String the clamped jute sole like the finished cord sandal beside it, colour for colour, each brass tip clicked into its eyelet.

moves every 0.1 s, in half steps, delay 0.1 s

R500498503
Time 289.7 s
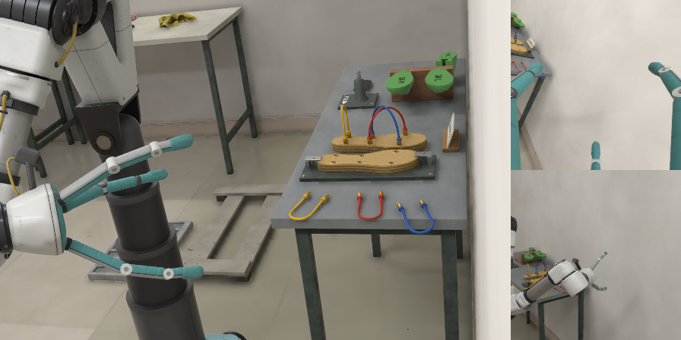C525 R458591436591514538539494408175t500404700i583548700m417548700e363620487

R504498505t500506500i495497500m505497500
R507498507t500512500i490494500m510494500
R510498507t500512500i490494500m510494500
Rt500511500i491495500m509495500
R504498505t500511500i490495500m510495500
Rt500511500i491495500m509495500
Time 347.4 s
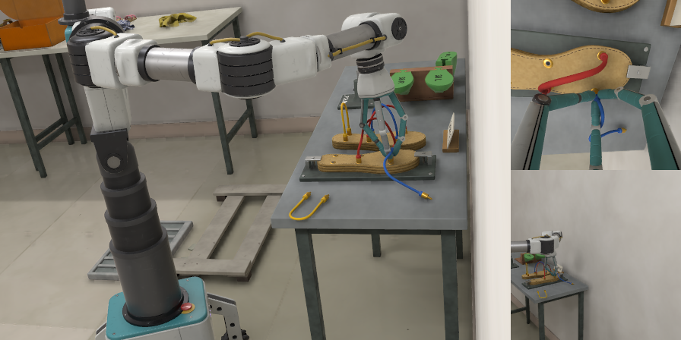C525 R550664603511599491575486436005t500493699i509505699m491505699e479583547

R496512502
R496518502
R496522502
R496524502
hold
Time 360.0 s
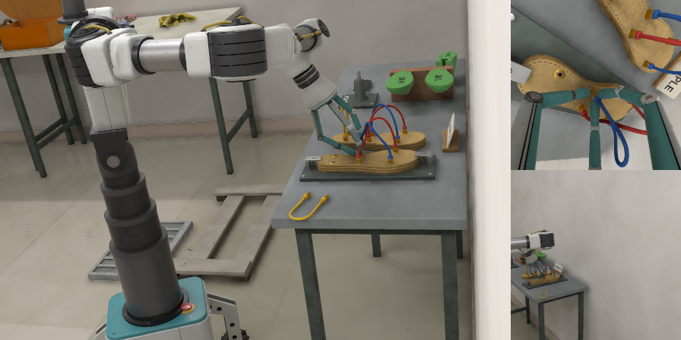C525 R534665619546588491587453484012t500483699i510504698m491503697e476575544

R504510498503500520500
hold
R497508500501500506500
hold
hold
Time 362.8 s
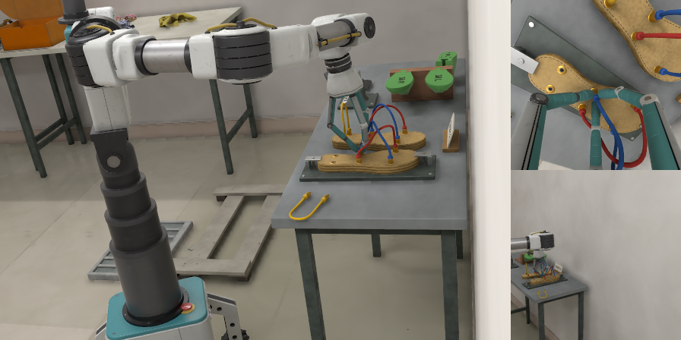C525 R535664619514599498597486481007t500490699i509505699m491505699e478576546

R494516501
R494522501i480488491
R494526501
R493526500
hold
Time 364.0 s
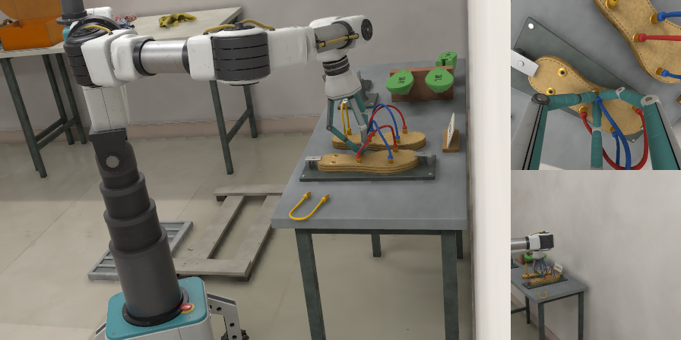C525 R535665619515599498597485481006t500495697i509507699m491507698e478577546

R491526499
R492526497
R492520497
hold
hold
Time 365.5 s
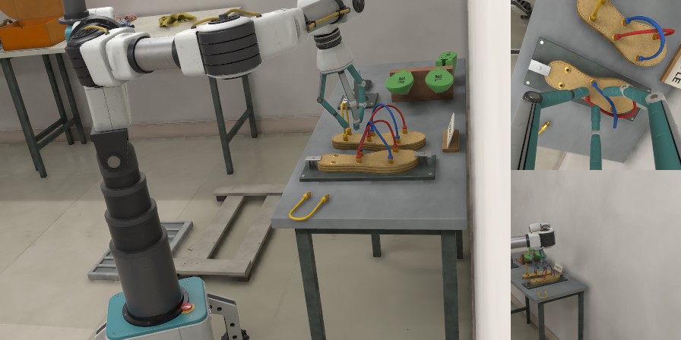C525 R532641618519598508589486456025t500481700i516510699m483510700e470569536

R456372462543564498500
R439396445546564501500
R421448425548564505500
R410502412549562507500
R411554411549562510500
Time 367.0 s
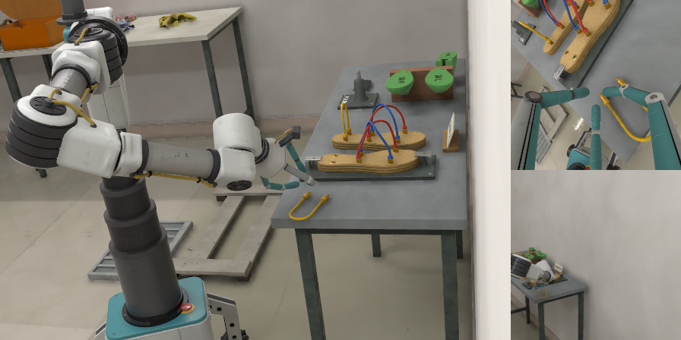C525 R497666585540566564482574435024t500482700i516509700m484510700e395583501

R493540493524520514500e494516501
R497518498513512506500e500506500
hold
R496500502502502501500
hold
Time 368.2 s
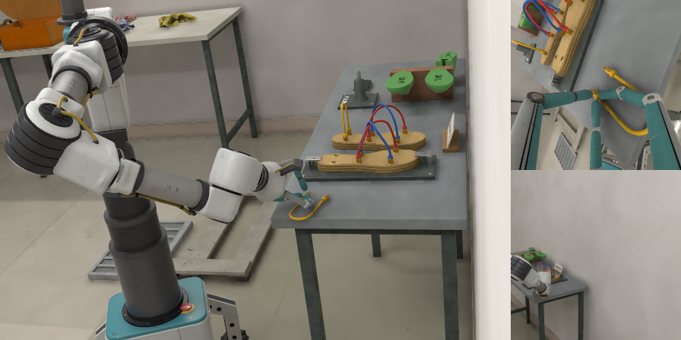C525 R497673585543560568468580449009t500488697i509505697m491505697e396586501

R502506514e522494501
R500506510e517494500
hold
R498502503
hold
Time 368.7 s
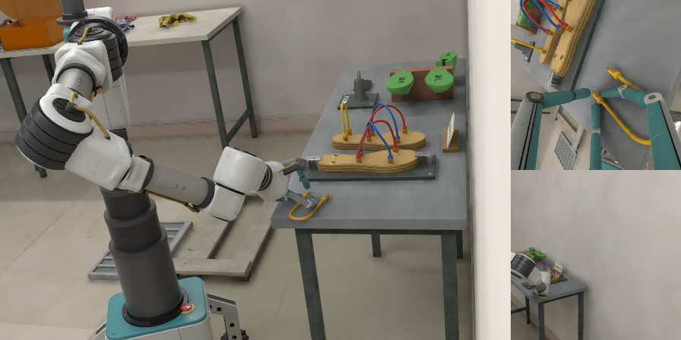C525 R498675588542560568468580449019t500484699i514508699m486508699e400584501

hold
hold
Ri491496499m509496499
Ri486493495m514493495
R499496502
Ri490497495m510497495
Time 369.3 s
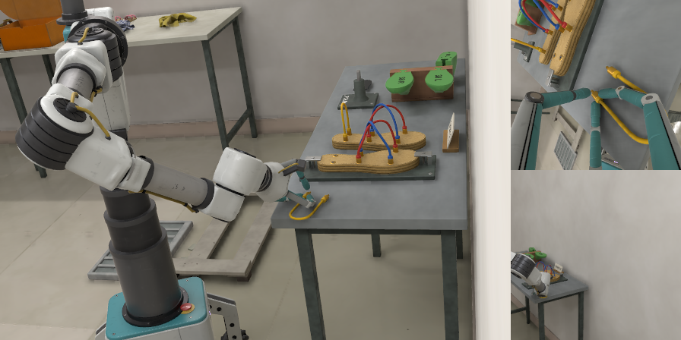C525 R498675588542560568468580449012t500484699i510504699m490504699e401584501

Ri491501497m509501497
hold
hold
Ri491498497m509499497
hold
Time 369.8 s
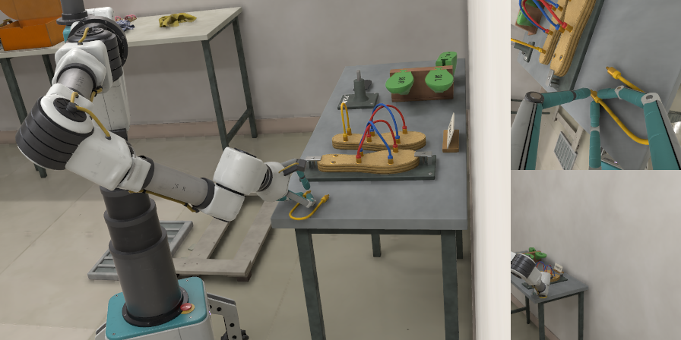C525 R498675588542560568468580449012t500484699i510504697m490504697e401584501

hold
R498492503494498501500
R499484504487498501500
R500474510478498504500
R501466513471498506500
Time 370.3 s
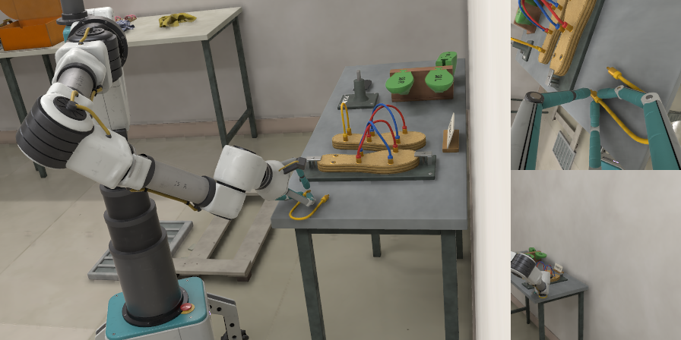C525 R498674588541562567468578447012t500484699i510503697m490504697e401583501

R503460520463496508500
R509456526456496511500
R518454530450498511500
R527454534448498512500
R532458537448498512500
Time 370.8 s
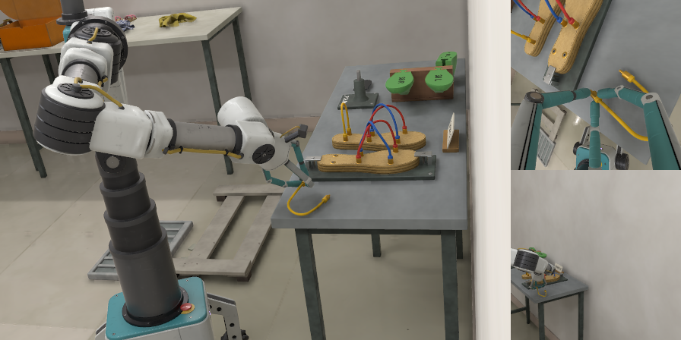C525 R499668592535580550467560427012t500484699i510503697m490504697e410580502

R533462543446496514500
R531466549447496516500e658532560
R534468553447494516500
R532472555448494518500
R531476556448494518500
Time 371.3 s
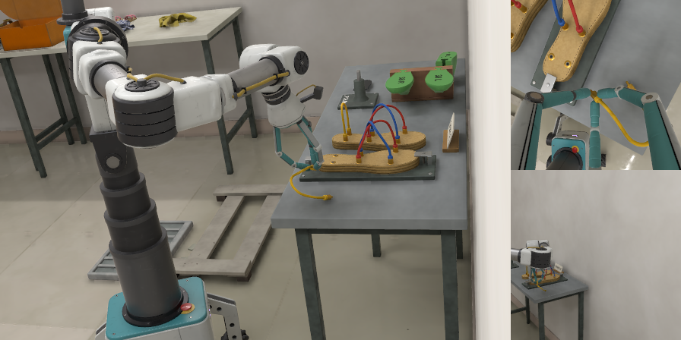C525 R505662599524595517465525410012t500484699i510503697m490504697e440586512

R531480556449494520500e649492625
R530482558449492520500e637484636
R533486557451492521500e623480645
R530490558449492523500e608474649
R531496556451492524500e593462653
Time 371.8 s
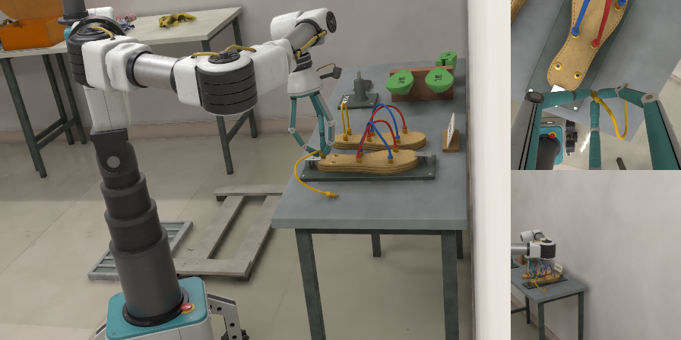C525 R512658608510598483469487406012t500484699i510503697m490504697e472585538

R531502554453492525500e577452657
R528510547454494524500e561454656
R521518537457494523500e545468644
R513520524463496521500e532484625
R505516513472496515500e516490585
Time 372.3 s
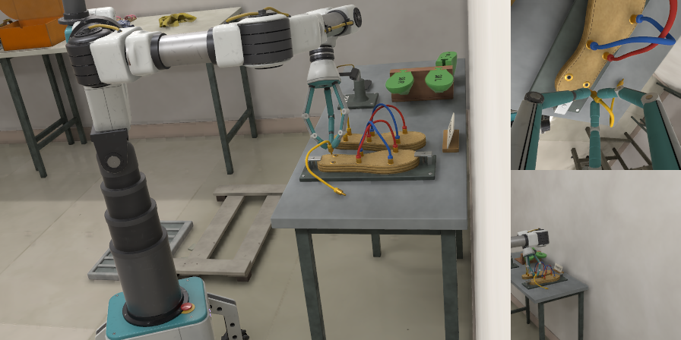C525 R517659616493587451480450416012t500484699i510503697m490504697e489577572

R501510506484498508500e509494553
R499504502492498504500e503496524
hold
hold
hold
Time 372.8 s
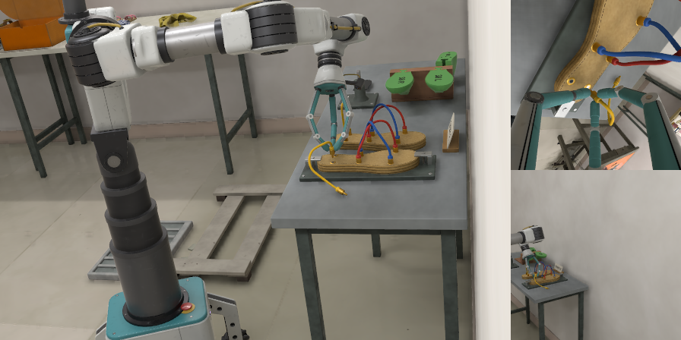C525 R518661617488579440486438422012t500484699i510503697m490504697e492575584

R497504505493500500500e503498524
R497510508484500501500e504492549
R497512508484500501500e505492552
R497510505490500500500e502488536
R497506500e500488517
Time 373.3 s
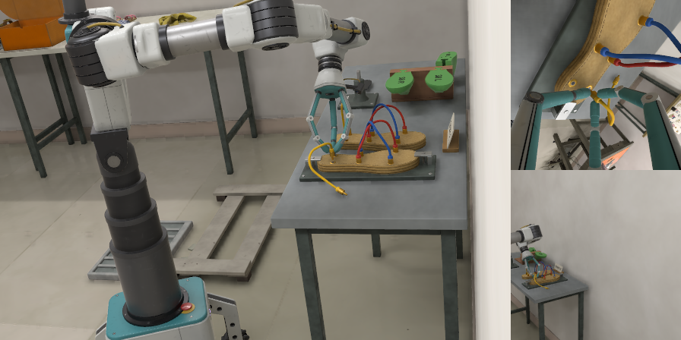C525 R518663617487574434486433427012t500484699i510503697m490504697e492574590

R497504498e500490507
R497502498e500498503
R496504499
R497502500
R496504502
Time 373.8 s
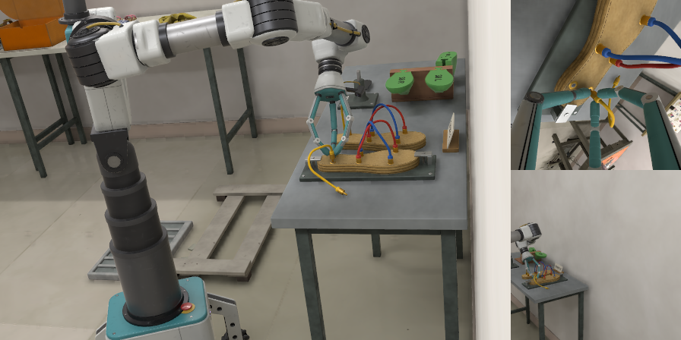C525 R518664617487574434486432428012t500484699i510503697m490504697e492572592

R498504503
R498504503
hold
hold
hold
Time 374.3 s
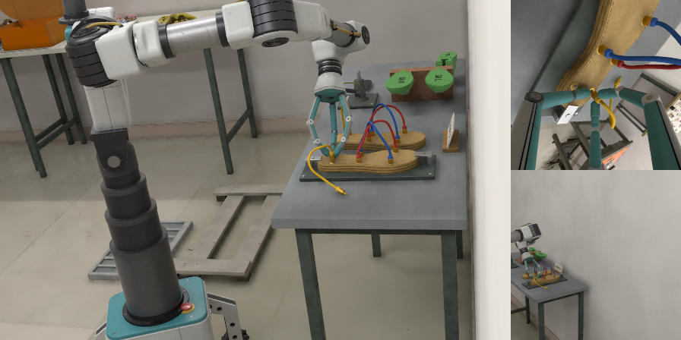C525 R518665617487574434486432428012t500484699i510504697m490505697e492573592

R499502502503500500500
R498504503508500499500
R497504500515500496500
R497504498522500496500
R496504492531500495500
R495504489535500495500
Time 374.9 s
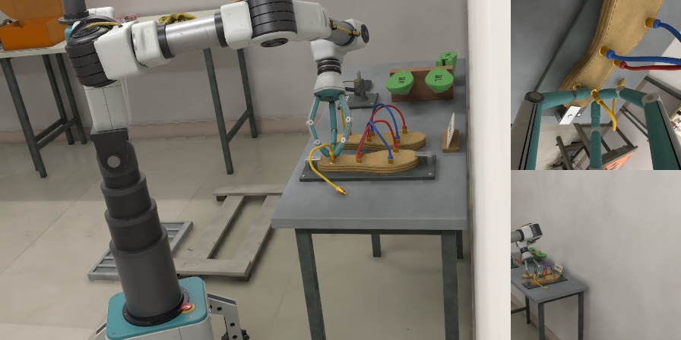C525 R518665618489578439485438423013t500484699i510505697m490505697e492572588

R497502490528500495500
hold
R498504499
hold
hold
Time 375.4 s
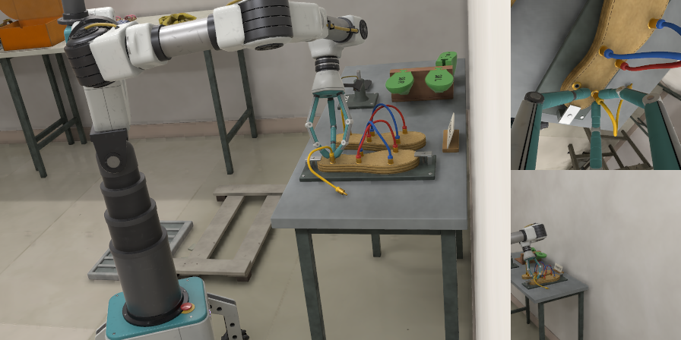C525 R518666617491587452484452414013t500484699i510506697m490506697e490570576

hold
R497500498511500498500i495498499m505498499
R496496495522500496500i500500501m500500501
R495490489536500494500t500499500i501500500m499500500
R494488484545500492500
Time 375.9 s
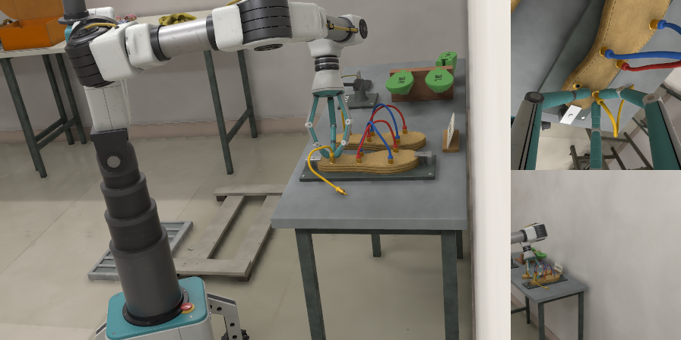C525 R518666617492590457483456412014t500484699i511506698m490506698e489570572

R495484479546500491500
R495484479542500493500
R495486487528500495500i499500500
R496492495
Ri501501500m500501500
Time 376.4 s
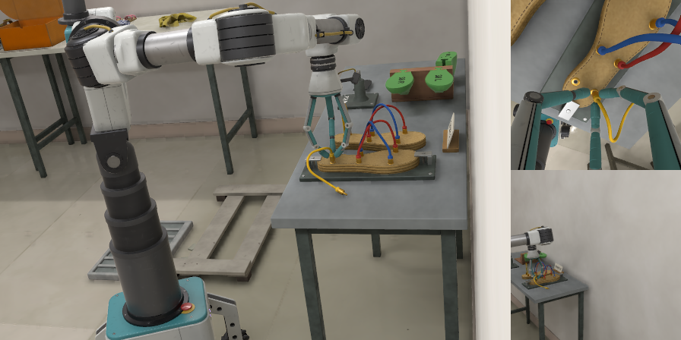C525 R518664615497599485482484403015t500483699i511506698m489506698e480570550

Ri502502501m498502501
Ri503502501m497502501
Ri503502501m497502501
Rt500504500i498499501m502499501
R497498500m502499501
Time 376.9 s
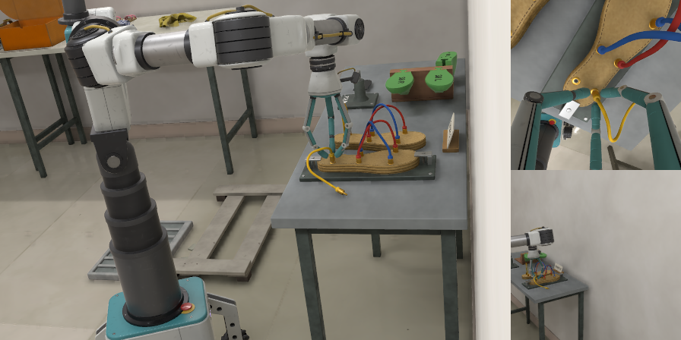C525 R517664615497599487482486403019t500483699i514508699m486508698e479570549

R498498499t500504501m503498501
Rt500504500i496498500m504498500
Rt500505500i496498500m504497500
Rt500506500i496498500m505497500
R497500500t500503499i496498499m504498499
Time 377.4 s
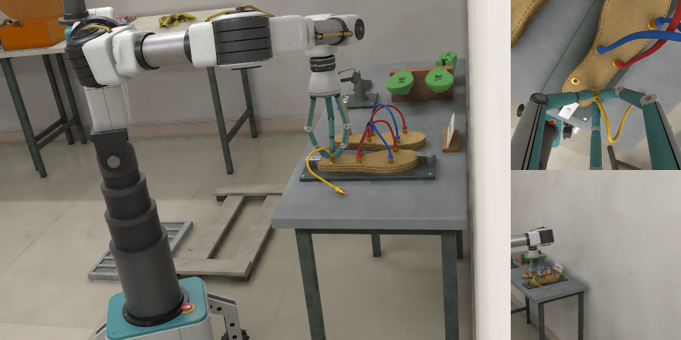C525 R518664615497599486482486403009t500489700i510506700m490506700e479570549

R497502500t500509496i489493495m512493494
R498506503t500514493i481489491m520488490
R498508503t500516493i479488490m521488490
R497514505e502500504
R497520505t500514495i480487490e504508505
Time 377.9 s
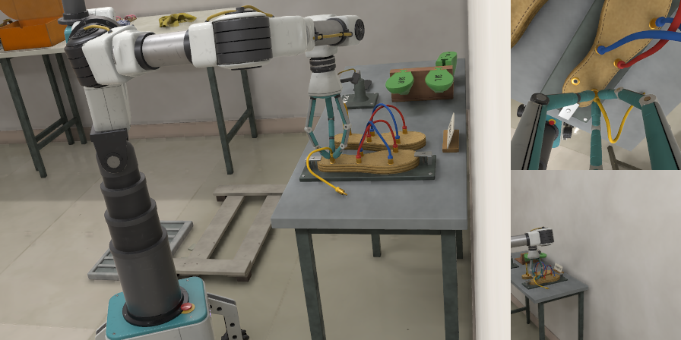C525 R518664615498599486482486403006t500492698i508505699m492506699e479571549

R498524506t500513495e504508505
R499526504
R499524502
Rt500514495i480488491
hold
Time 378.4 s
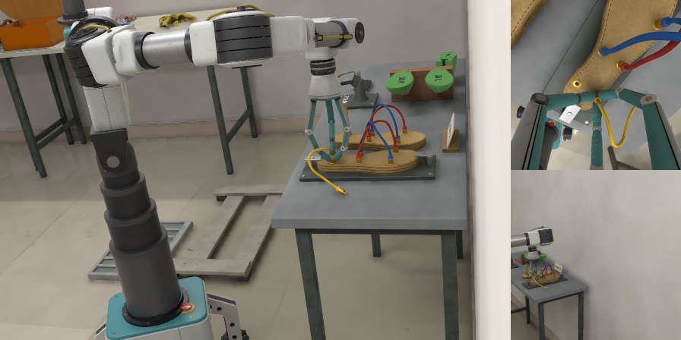C525 R518666616498599486481486403006t500493697i509506698m492507699e480571550

hold
hold
R497516500
R497510500t500507498i490494496m510493496
R497500500t500499500i500500501m500500501
R497492500500504500500i501500500m499500500
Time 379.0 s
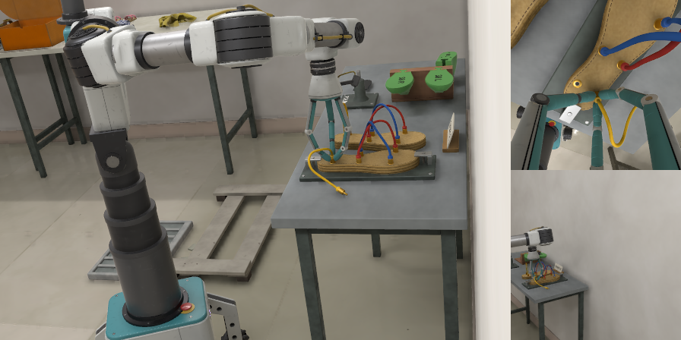C525 R518666616498599486481486403007t500493697i509506698m492508699e480571550

R496486502499514494500t500498500i501500500m499500500
R496474502496532488500t500498500i501501500m498501500
R493456503495554479500t500498500i502501500m498501500
R492438501495572472500t500494501i504502500m495502500
R490426498497584466500t500493501m496501500
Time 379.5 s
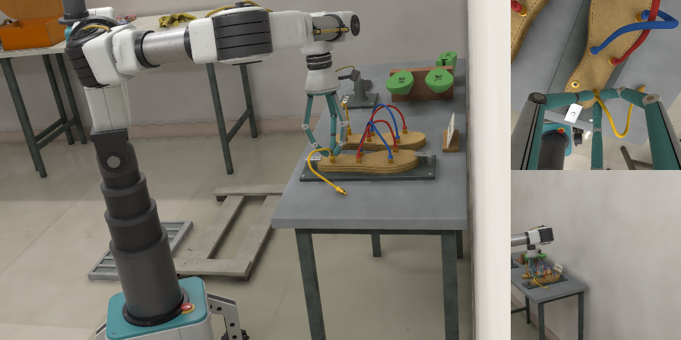C525 R518661616502599484461487409013t500490698i512508699m489509699e479568549

R486424485498588464500t500494501i503501500m496500500e481456479
R479430471501588464500e471460468
R472448453504588463500t500498501e463468455
R467470440508588461500
R465490431509588460500
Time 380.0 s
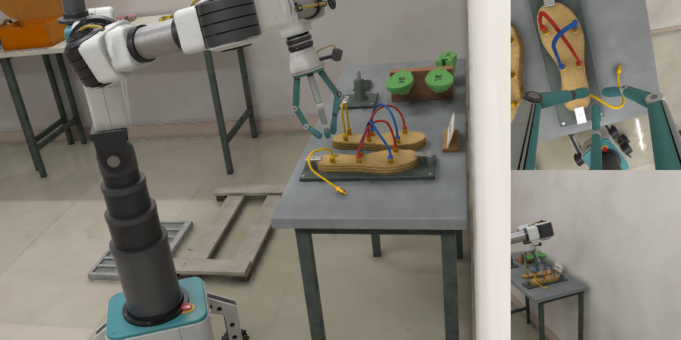C525 R515648610516596479413504451023t500482699i515509699m484510699e475560545

R463506427512588459500
R464520430514586459500
R464530433517584458500
R468538438519584455500
R470544445522584455500e467532457
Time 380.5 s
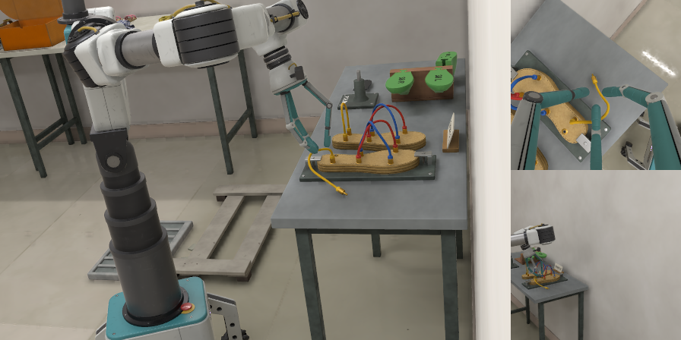C525 R509651594530592473407534512024t500481700i515509699m484510699e465562532

R477546459524580456500
R481546475526574457500
R488536486521562463500
R492524494517544473500
R496512499510526483500
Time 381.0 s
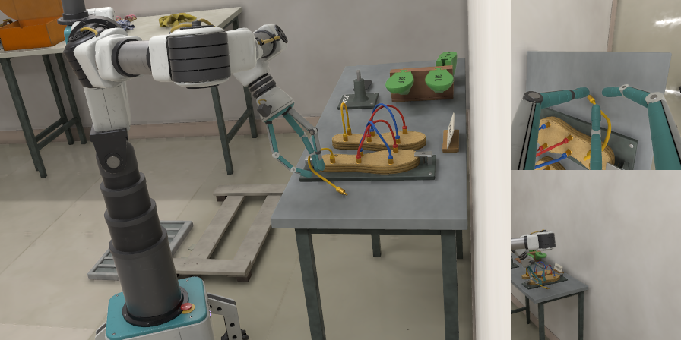C525 R506659586542585468441552562024t500481700i515509699m484510699e461569527

hold
R496500502502506497500
hold
hold
R499498502
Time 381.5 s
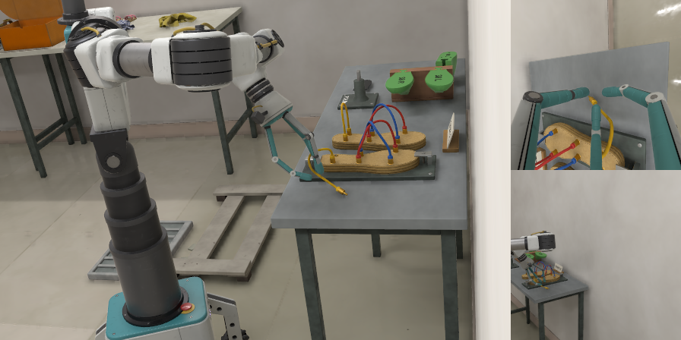C525 R505661586544584468450553568024t500481700i515509699m484510699e462571527

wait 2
R516506499503500495500t500503499i498499499m503498499
R532520496511502488500t500510497i489494497m511493496
R550546499521504478500t500503499i497498499m503498499
R557566506530504472500t500509497i489494496m511494496e471538472
R544566511528504474500t500495502i506503503m494503503e478536479
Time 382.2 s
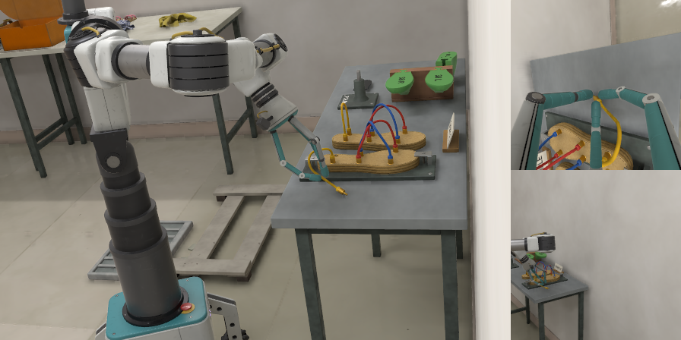C525 R510664586548583471453552572008t500488698i509505697m491505697e460573525

R524550514521502481500
R506526512512500489500i508504503
hold
hold
R498498503501500498500
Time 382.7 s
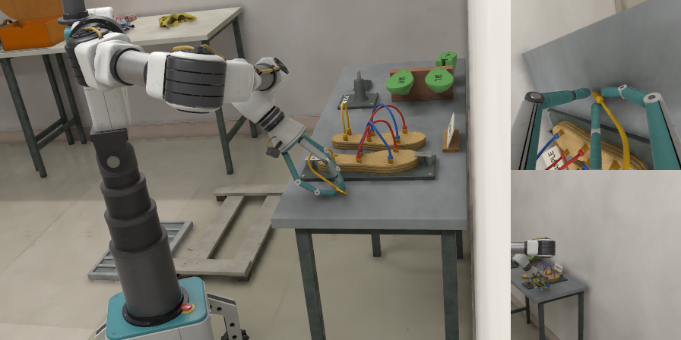C525 R517674589558579482461547579020t500484700i514508700m486508700e457579523

hold
hold
hold
Ri487493495m512493495
hold
Ri488493495m512493495
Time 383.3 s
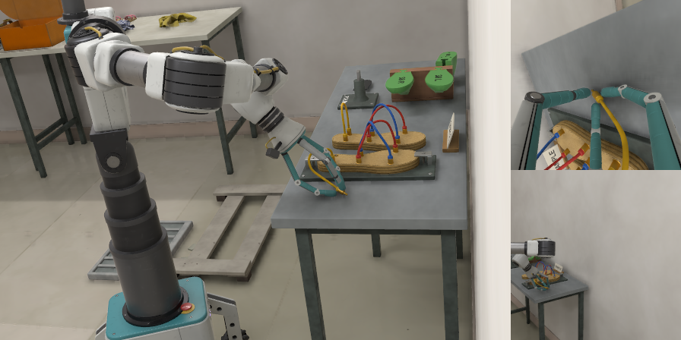C525 R517674589559579482461547580016t500484700i512506698m488506699e457579523

Ri487495495m514496495
Ri487497495
Ri487499496m512498496
hold
Rm511499496
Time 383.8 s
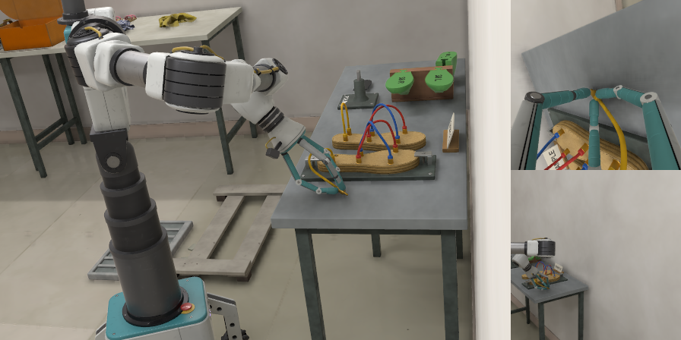C525 R517674589559579482461547580009t500484700i509501697m492501697e457579523

hold
hold
R499492502495494504500
R498486503486486510500
R500472507473472518500
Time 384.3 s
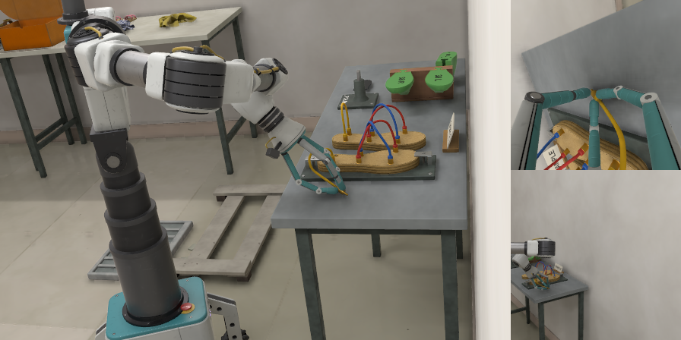C525 R517674589558579482460547579010t500484700i508502697m491502697e457579523

R501462513462460527500
R504450522454448534500e536450540
R505446531451444539500
R507444539451440541500
R506448543453438543500
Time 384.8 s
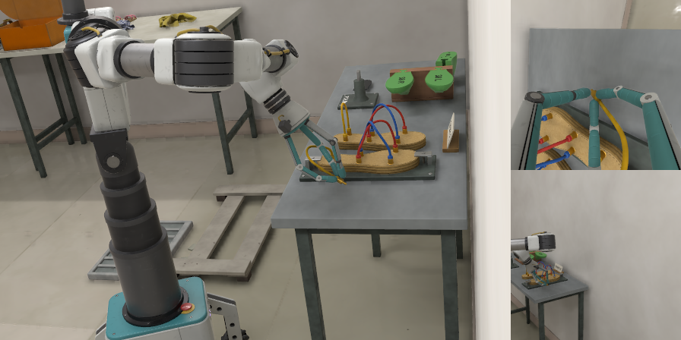C525 R517667591549584476432553550010t500484700i508502697m491502697e463571529

R507454549456438545500
R506460553459438547500
R507466559461436548500
R508468562465436549500
R507474563470434550500e542476583
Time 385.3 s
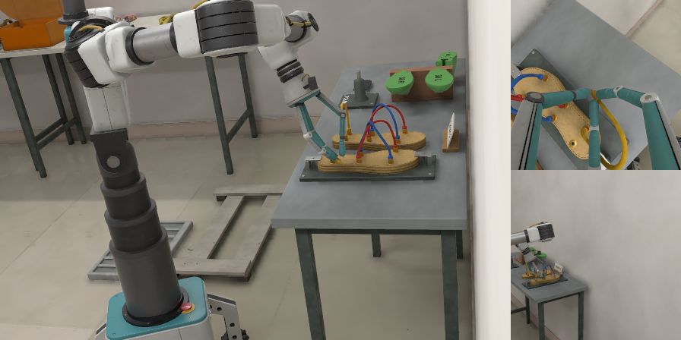C525 R518658600532589467406533497010t500484700i508502697m491502697e475561544

R507480563471434551500
R507486563475434553500
R508490565476434554500
R508498565481434555500
R507504563484434555500
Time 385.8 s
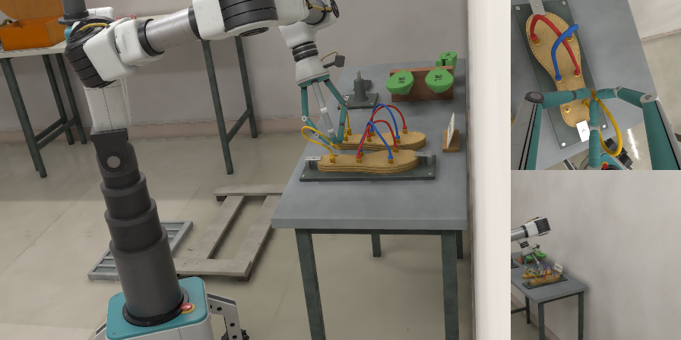C525 R519654613515590460414491449010t500484700i508502697m491502697e484558563

R507514559487434557500
R506522551490436556500
R506526536492438556500
R504528525496444551500
R501520513497456539500
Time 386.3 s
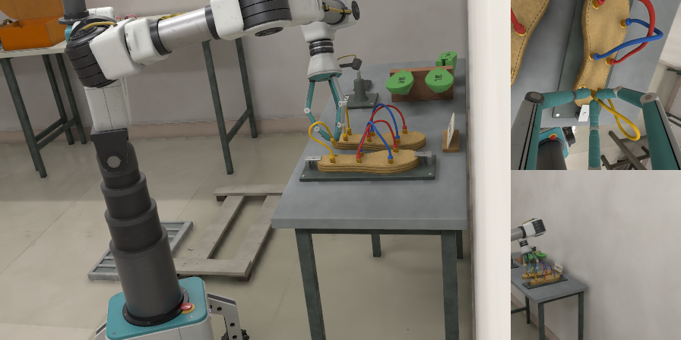C525 R520658624497589454457457420010t500484700i508502697m491502697e490564580

R500514507499470526500
R499506502500484514500
hold
hold
hold
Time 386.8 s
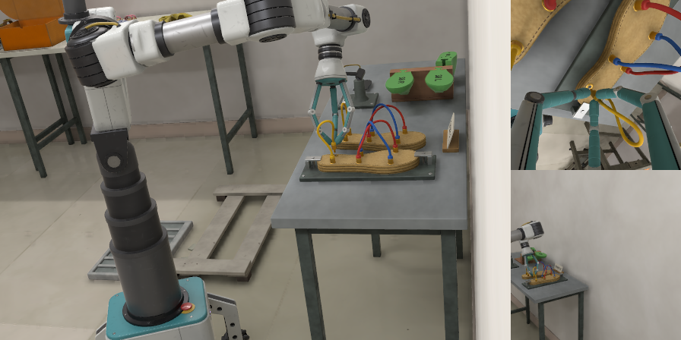C525 R520661626490587452484451414010t500484700i508502697m491502697e491568585

hold
R499502504494500501500
R500506507490500500500
R500510507490500500500
R498508503
R497506498
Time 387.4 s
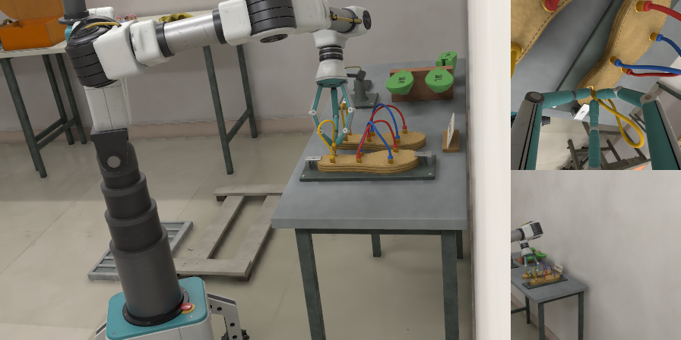C525 R521662626489585449485447416010t500484700i508502697m491502697e492569588

R497504498
hold
R497502500
R497504500
R496506502
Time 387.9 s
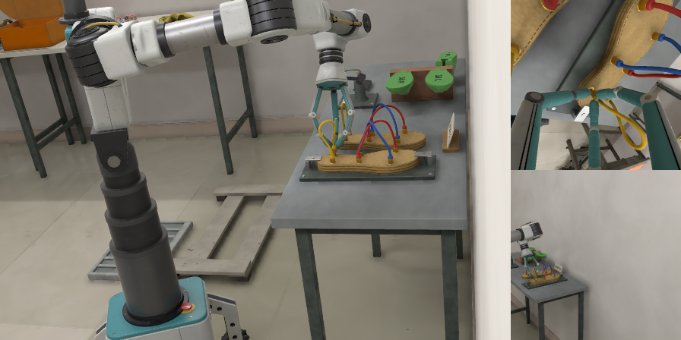C525 R520663626489585448485447417010t500484700i508502697m491502697e492570588

R498506503
hold
hold
hold
R499506502503500500500
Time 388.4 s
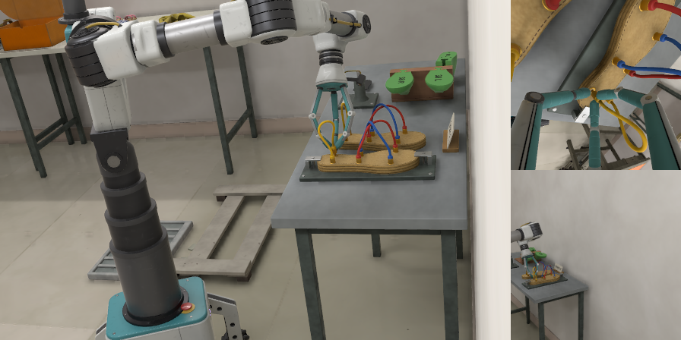C525 R520664626489585448485447417010t500484700i507504697m491503697e492570589

R498506503506500499500
R496508502511500498500
R496508499514500498500
R496508495522500496500
R496508492525500496500
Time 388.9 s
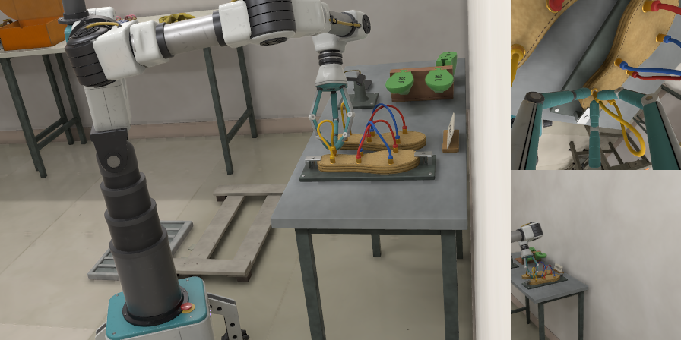C525 R520665626490587452484451414011t500484700i508505697m490503697e492570586

R497506493521500495500i490496497
hold
R498508499
R497508500502500501500
hold
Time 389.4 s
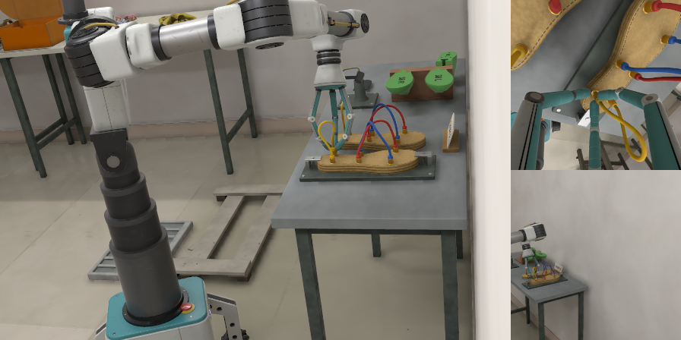C525 R520665626493592462483461409011t500484700i508505697m490503697e490570577

hold
R497504498508500499500i495498499m506499498
R496500495517500497500i499500500m500500501
R497496490525500496500t500499500i501500500m499501500
R495494487531500495500
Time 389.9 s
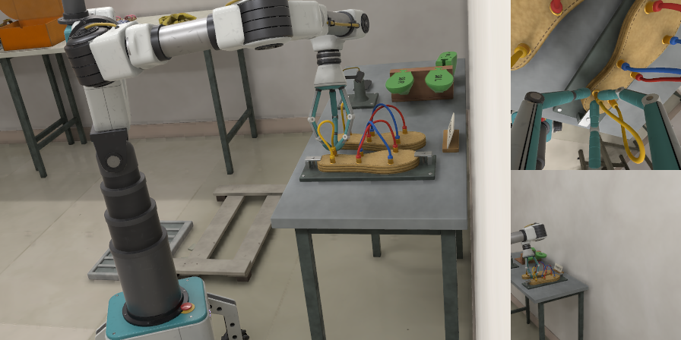C525 R520665626493594465483465408012t500484700i508505697m490503697e489570574

R494490484532500493500e471498413
R493488485527500492500
R494490491519500494500i499501500
hold
Ri498502500
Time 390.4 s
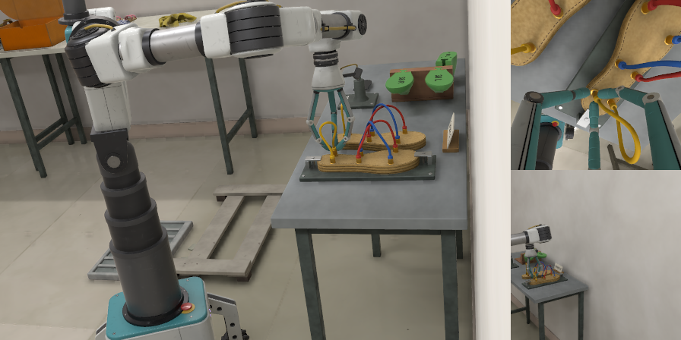C525 R520664624497599485482484403014t500483700i510504697m489503697e484569558

hold
Ri498502500
R497496500m501501500
Ri497501499
hold
hold
R497498500
Ri497500499m502500500
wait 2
R500498503t500505500i505502502m497505502
